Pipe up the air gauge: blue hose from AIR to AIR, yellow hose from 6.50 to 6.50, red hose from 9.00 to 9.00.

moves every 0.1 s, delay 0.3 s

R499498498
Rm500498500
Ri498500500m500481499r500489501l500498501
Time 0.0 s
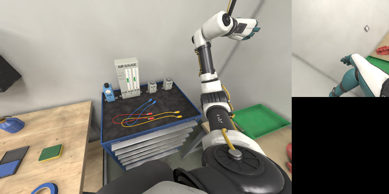C544 R612522399547513587588503452096t515488623i521606624m504606625r487607622l472604602e571582325

Ri496500500m500456485r500458494l502476507
Ri495500500m502445462r502437467l506446496
Rm502460457r503450448l507440468
Ri498500500m502483470l505463455
Rl501490465
Rm500499494l500500486
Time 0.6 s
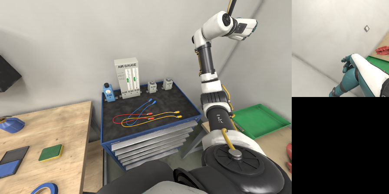C544 R612522398547513587588503452076t515488623i517605624m505552598r489549602l476561605e571582325

Rm500500495r500501495l500501494
B498499504
B493498516
B485495532
B478492547
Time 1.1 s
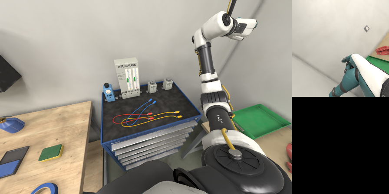C544 R612522398547513587588503452072t515488623i515606624m506543575r490540568l479539561e571582325

B473490559
B469489567
B466487573
B466487574
B468487571
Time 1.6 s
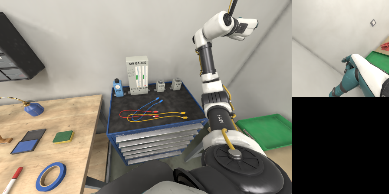C544 R612522398547513587588503452072t515488623i515606624m506543574r490540566l479539560e574582324

B470488566
B475490555
B481493542
B488496526
B495499512
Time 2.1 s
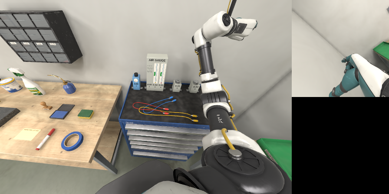C544 R612522399547513587588503452072t515488623i515606624m506543574r490540566l479539560e572582325

hold
hold
hold
hold
hold
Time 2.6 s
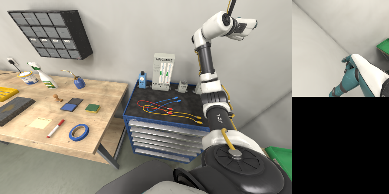C544 R612522398547513587588503452072t515488623i515606624m506543574r490540566l479539560e571582325

hold
hold
hold
hold
Rt500501500i500499500
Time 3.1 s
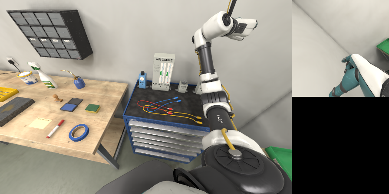C544 R612522399547513587588503452072t515488623i515606624m506543574r490540566l479539560e571582325

R496502499497498498500t500512501i500489501
R492507500493497496500t500514501i500487501
R488512502489495494500t500515501i500485501
R484517503486493493500t500513500i500486500
R480523504482491490500t500513500i500487500
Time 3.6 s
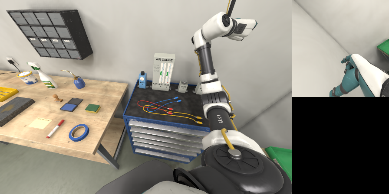C544 R611523399546515588589500454061t515495624i515598625m506543574r490540566l479539560e572582324

R477528504478489488500t500513500i500488500
R475531503476488486500t500511500i500488500
R473534502475487485500t500509500i500488500
R472535502475487485500t500509500i500493500
R472537501475486484500t500508500i500496500
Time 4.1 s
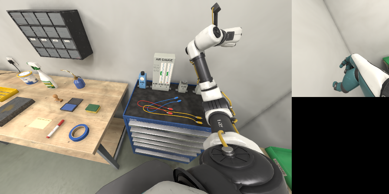C544 R601536401537535586592473472029t515516624i515577625m506543574r490540566l479539560e575588320

R472537500476486484500t500503500i500497500
R473537499476486484500i500499500
R473538497476486484500t501509498i501490498m500500499r500500499l500500499
R474539496477486483500t500501500i499499500m500501500r500500499l501500500
R474539495478486483500t501510498i501491498m500500499r500500499l500500499
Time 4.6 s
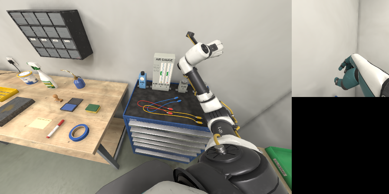C544 R588557402532561573582443511014t515526625i516567625m506543574r490540566l479539560e578597313

R475538494478486483500t499497501i499504501m500500501r500500501l500500501
R475539492478485483500i499503501
R475539491479485482500t499495501
R476539490480484482500
R477539489480484482500
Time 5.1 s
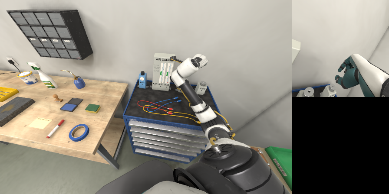C544 R575578399538576553555436554006t516532624i516562625m506543574r490540566l479539559e576606306

R477539488481484482500
R477540487481484483500
R478540486482483483500
R479539486483483482500
R480540485483483482500
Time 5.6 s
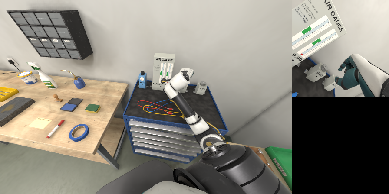C544 R564600393551578537515449585011t515528624i515565626m506543574r490540567l479539560e570617298

R480538484484483483500
R483535485486484485500
R485531487489486487500
R488528489491489490500
R491525491493491492500
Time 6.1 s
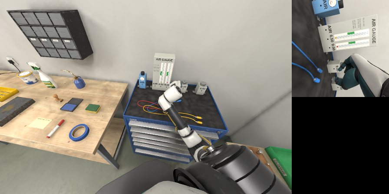C544 R554620386564570532476478595011t515528624i515565626m506543574r490540567l479539560e562628287

R495520494496495496500
R497516497498498499500
R498508499
R499502500500500500500
hold
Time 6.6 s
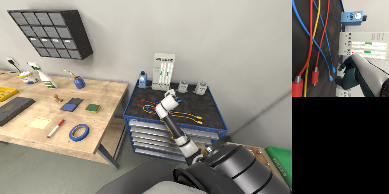C544 R551633381568565534460495591011t515528624i515565626m506543574r490540567l479539560e557633278

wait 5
R499498499
R498497499
hold
hold
hold
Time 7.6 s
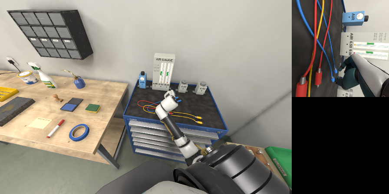C544 R550635382568565534460495591011t515528624i515565626m506543574r490540567l479539560e557633277

R505500500
R510502502
R515506504
R518508505500501500500
R517509504
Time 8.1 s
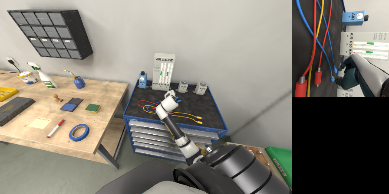C544 R552635382568565534460495591011t515528624i515565626m506543574r490540567l479539560e558633277

R514508503500501499500
R510508502
R507507502
R504506501
R502503501
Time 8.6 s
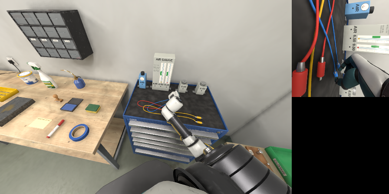C544 R560640384569564533461495592011t515528624i515565626m506543574r490540567l479539560e567629277

R500502500
R500501500
hold
hold
hold
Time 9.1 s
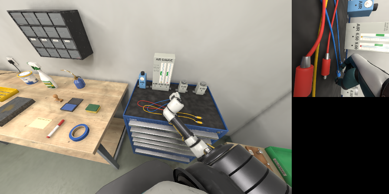C544 R562642385569564533461495592011t514528624i515565626m506543574r490540567l479539560e570628277

Rt501505500i500494500
hold
Rt501505500i501493500
Rt502505500i501493500
Rt502505500i501496500
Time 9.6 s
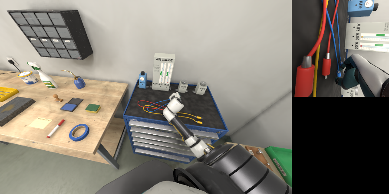C544 R562643385569564533461495592008t514530624i515562626m506543574r490540567l479539560e570628277

R499500500t502504499i501494498r500500499l500500499
Rt502509497i502490496m500500497r500500497l500500497
Rt502513495i502486494l501500497
Ri502487495m500500497r500500497
Rt502513496i502486495m500500497r500500497l501501497
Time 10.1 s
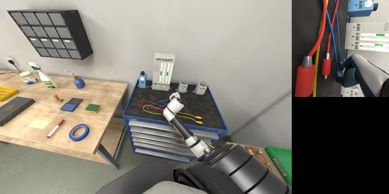C544 R562643385569564533461495592003t514533625i516558626m506543574r490540566l478539559e570628277

R499501499m500500497r500500497
hold
Rm500500497r500500497l500500498
R499500500
hold
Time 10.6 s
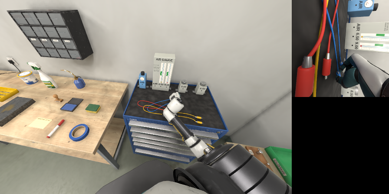C544 R562643385569564533461495592002t514534624i516557626m506544569r490540561l479540555e570628277

Rm500500497r500501498l500501498
hold
hold
R499493500t503516495i503484494m500501498r499501499l500501499
R498487500t503517495i503483494
R493480502500496500500t502515496i502486495r499501499
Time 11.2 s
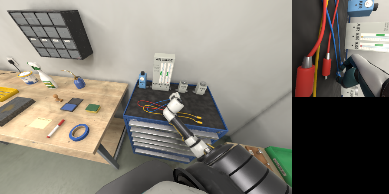C544 R562643385569564533461495592002t514533624i516557626m506544565r491540558l479541552e570628277

R485478505500490500500t501510498i501490497m500500499r500501499
R476480509500484500500t501508498i501492497r500502500
R468485513500479499500m500500501r500501500
R462489516499476499500t502509497i502491497l500499501
R459489517499474499500t502511497i502489497
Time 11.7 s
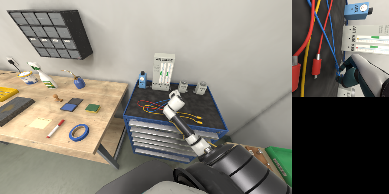C544 R559637386567564537455495589003t514533625i516557626m506545563r490542556l478542551e571627279

R458490517499474499500t502513496i502487496m500500499
R458490517500474499500t502514496i502486495l500501499
R459490516500475500500t502516495i502484494
R461489515499476500500t502517494i503483493r500501499
R465489513499479500500
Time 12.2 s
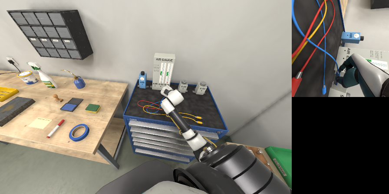C544 R540631395548564560423498564003t514533624i516557626m506545564r490543556l478541552e566627285

R469490512499482500500
R474491510499485500500
R480492509500488500500
R487497509500492500500
R493501508500495500500t502512497i502489496
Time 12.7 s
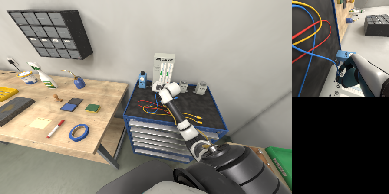C544 R521626403523564573405499530002t514533624i516556626m506545563r490543556l478542551e558625294

R497501505t502508498i501493498
Rm500500501r500500501l501499501
Rr500499501
R500498498i501491497
hold
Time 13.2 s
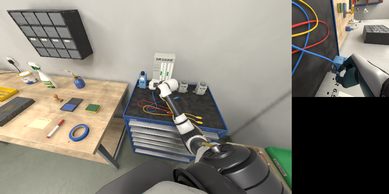C544 R514626408513564576401500517003t514533625i517557626m506545563r490543556l478542551e555623300

hold
hold
hold
hold
R500498498
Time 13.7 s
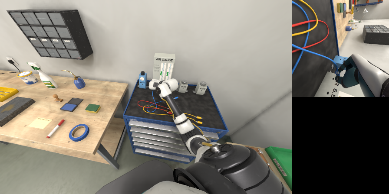C544 R514626408513564575401500517003t515533625i516557626m506545564r490542557l478541552e555623300

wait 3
R499501500t501513496i502488496
R500504501t501515496i502486495
R500508503r500501499
R500511505499500500500m500500499
R500511507l500501499
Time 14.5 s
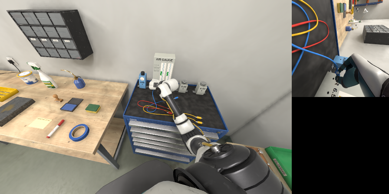C544 R515626408513564576401500517003t515533625i516557626m506545564r490542557l478541552e555623300

R501509507
R501506507
R501502507
R501499506
R501499505
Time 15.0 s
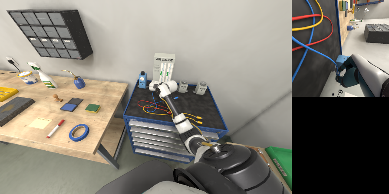C544 R515632411513565575401500517002t514534625i516557626m506545563r490543556l478542551e553623300

R500498504
R500498503
R500497503
R500498502
R500498502
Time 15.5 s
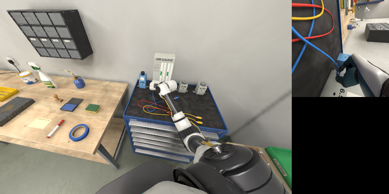C544 R516633415513565575401500517002t514534625i516557626m506545563r490543556l478542551e552622303

R500498502
R501498503t502516494i503484494
R501498503t502518493i504482492
Rt502521492i504479491
Rt502524491i502477490
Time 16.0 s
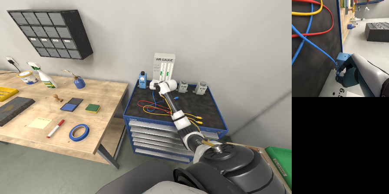C544 R516633417513565575401500517002t514534625i516557626m506545563r490543556l478542551e551621304

Rt503526489i503475488
Rt504529487i506472486
Rt504529488
hold
Rt504528488
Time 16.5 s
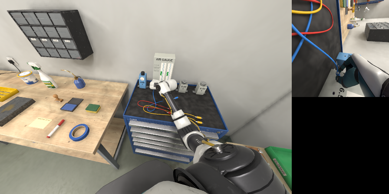C544 R516633417513565575401500517002t514534624i516556626m506545563r490543556l478542551e551621305

hold
R500498502t504531486i506470484
R500498503t505533485i507468483
R500498504501499499500t505533484i507468482
R501498505
R501498506500499499500
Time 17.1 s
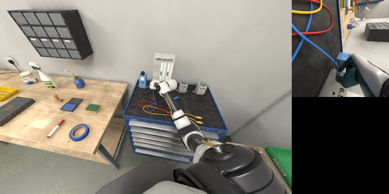C544 R516633417513565575401500517001t514534624i516556626m506545563r490543556l478542551e551621305

R501498507500499500500
R502498507501499500500
R502499508501499500500
R503499508501499499500
R503499509501499499500
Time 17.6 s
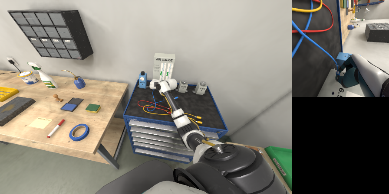C544 R516633419512566575401500515001t515535624i516556626m506545563r490543556l478542551e551620307

R503500510501499499500t501533485i507467482
R503500511501499500500t502532485
R503500510500499500500
R503499508
R502499508501500499500
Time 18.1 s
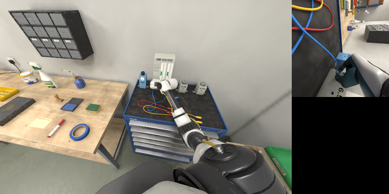C544 R517633420510565575401500513001t517535624i516556626m506545563r490543556l478542551e552619308

hold
hold
R502499506501502499500
R501500504
R500500502501503499500
R499500500501503500500
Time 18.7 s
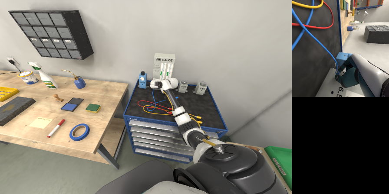C544 R517633421508566575401500511001t518535624i516556626m506545563r490543556l478542551e552618309

R499500498501503500500
R499499497
R499499497500502499500
R498499497
Rt503530487i506470484
